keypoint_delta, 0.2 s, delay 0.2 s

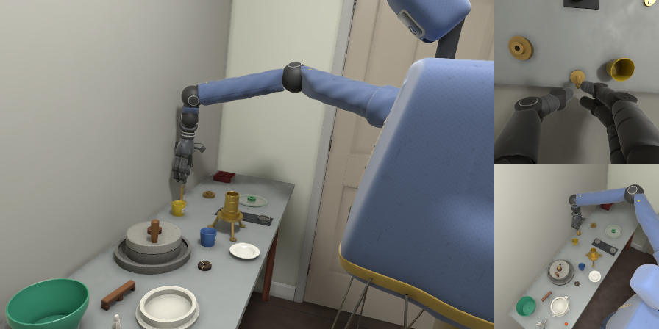R -232 453 1417, -4 100 1, -25 0 -97, 11, tips 0 -17 177, 15 16 178, -15 17 178. Base. Camera 579, 3 25 97, 99 -11 0

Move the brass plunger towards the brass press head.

R501505500496500488501500510t500508500i500490500m500492500 B500500500
